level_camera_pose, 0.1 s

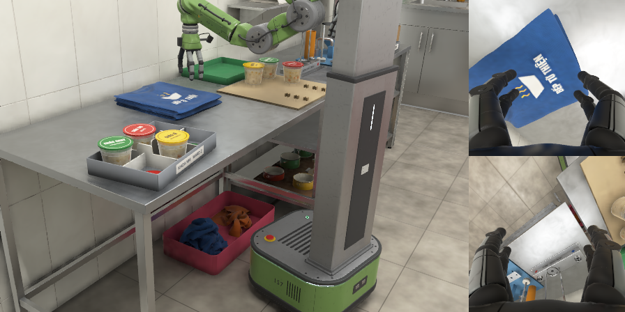R 524 401 2331, 0 100 0, -94 0 -35, 126, tips 18 -74 147, 18 74 147, -18 74 147, -18 -74 147. L -154 478 1851, 0 100 -1, 42 -1 -91, 98, tips 19 57 147, 18 -57 147, -18 -57 147, -18 57 147. Base. Camera 610, 1 40 91, 100 -2 0
R631600833500600500406500465126t500500500i500500500m500500500r500500500 L462620713500600499542499409098t500500500i500500500m500500500r500500500 B500500500

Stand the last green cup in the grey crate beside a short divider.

L469620728500600500541500409098i500499500
